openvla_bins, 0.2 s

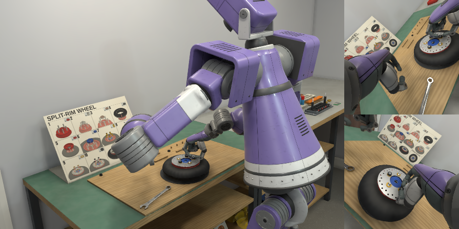R 88 187 1489, -9 95 29, -85 -23 48, 6, tips 18 31 106, 18 60 108, 7 45 63, -11 43 56. L -83 185 1341, 5 95 31, 24 29 -93, 9, tips 17 -30 106, 18 -64 108, 6 -43 74, -10 -40 66. Base. Camera 709, -5 -95 -31

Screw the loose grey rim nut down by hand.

128 128 127 134 53 104 18 128 129 128 128 129 128 128 127 130 128 127 130 128 128 128 128 128 128 24 128 128 128 128 128 128 128 128 128 128 128 128 128 128 128
